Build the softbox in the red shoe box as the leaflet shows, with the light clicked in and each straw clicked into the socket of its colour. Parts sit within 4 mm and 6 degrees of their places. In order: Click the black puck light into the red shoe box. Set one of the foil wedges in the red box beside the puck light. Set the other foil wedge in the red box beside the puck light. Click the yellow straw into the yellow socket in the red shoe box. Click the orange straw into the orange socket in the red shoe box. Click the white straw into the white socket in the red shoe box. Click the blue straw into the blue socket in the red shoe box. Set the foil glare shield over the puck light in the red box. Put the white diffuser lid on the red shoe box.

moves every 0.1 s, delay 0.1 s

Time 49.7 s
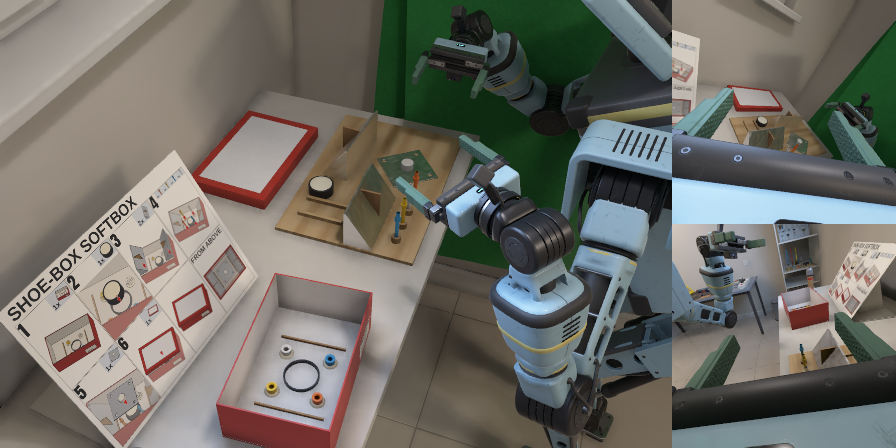C544 R551687548463507407407498537110e627737602 L533660456445506583580476555110e583731400

hold
R500497500 L500497500
R500490500e502488505 L501491500e500492499
R501481500500500501500e504478508 L501482499500500501500e502484500
R501475500e503471507 L501476500e501478499
R501472499501500500500e501470506 L501472500e498474497
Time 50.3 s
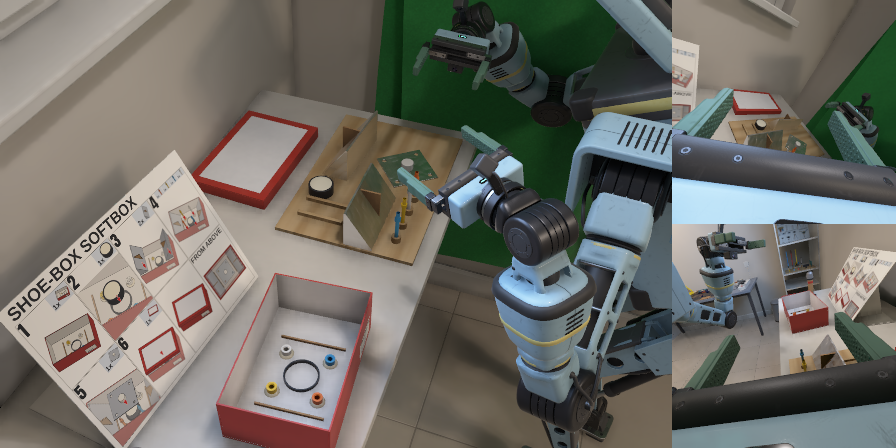C544 R551680548463507407407497537110e627728605 L534653456445506583581477554110e583724400

R500473500e501470505 L501473499501500500500e499474498
R500478500e504473503 L501478499e502479500
R500480500e505475501 L500480500e503480501
R500478500e505474501 L500479500e502479500
R500481500e506474500 L500480500e503479500
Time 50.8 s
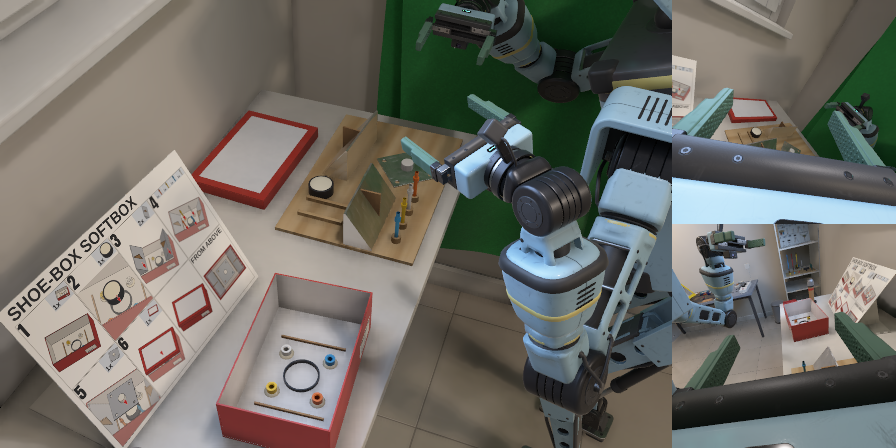C544 R551666548463508407407497537110e629713607 L534639456445505584581477554110e583711399

R500485500e508475499 L499484500e505481501
R499490501499500500500e511478497 L498490501499500499500e508486503
R498500501499500499500e508488498 L498498502e507493503
L498502501
hold
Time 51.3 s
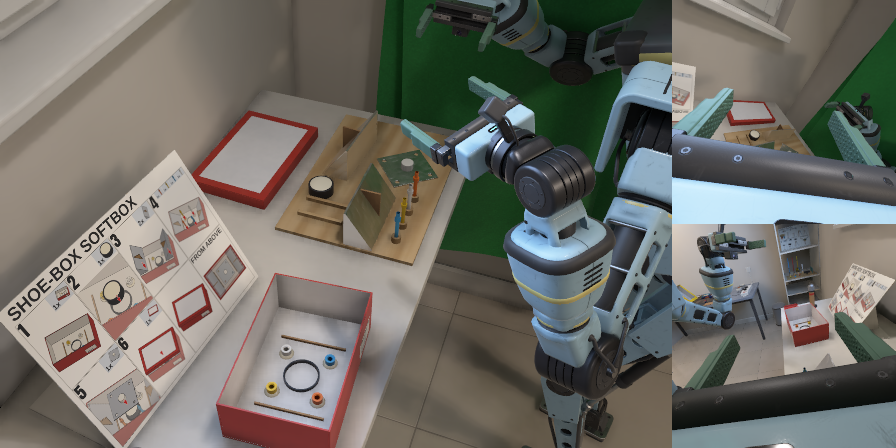C544 R551663549463507407407499537110e633705606 L533636456445506584580476554110e586705400

hold
hold
hold
B500501500
B500503500
